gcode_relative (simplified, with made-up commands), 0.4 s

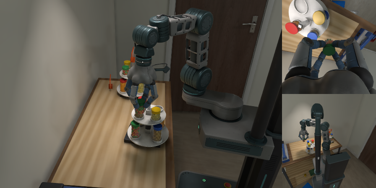R 418 270 267, 4 10 -99, 23 97 10, 34, tips 0 -27 157, 27 0 157, 0 26 157, -25 0 157. Base. Camera 200 1084 806, 22 -83 -51, -96 -26 2

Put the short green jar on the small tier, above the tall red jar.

G91 G1 X-55.1 Y-70.8 Z18.6 A0.4 B-0.6 C0.5 S18.7
